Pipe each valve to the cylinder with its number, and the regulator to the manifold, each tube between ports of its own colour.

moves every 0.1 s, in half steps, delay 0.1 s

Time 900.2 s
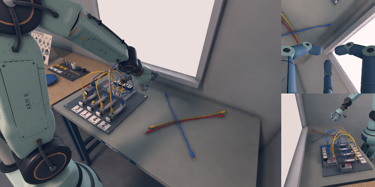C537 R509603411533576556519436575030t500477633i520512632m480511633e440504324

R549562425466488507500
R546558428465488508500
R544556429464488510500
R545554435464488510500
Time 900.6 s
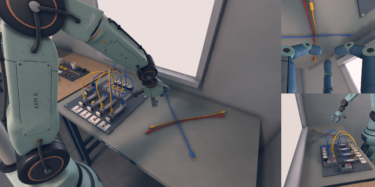C537 R520617394523589538515458590030t500477633i520512632m480511633e448506329

R542550441465488508500
R539550441463488507500
R538548442463490507500
R537546447463490507500
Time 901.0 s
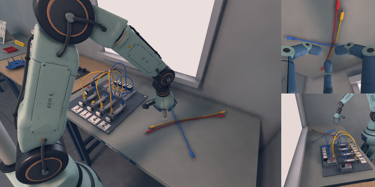C537 R528628379514598515507484598030t500477633i520512632m480511633e460511335

R535544448465488505500
R534544449465488505500
R532542451463488504500
R533542454463488504500
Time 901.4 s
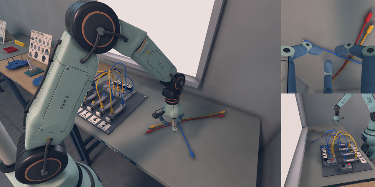C537 R536638367509599489499511599030t500477633i520512632m480511633e472518340

R530542454465490503500
R528540455465490503500
R524534462468490502500
R523532467470490500500
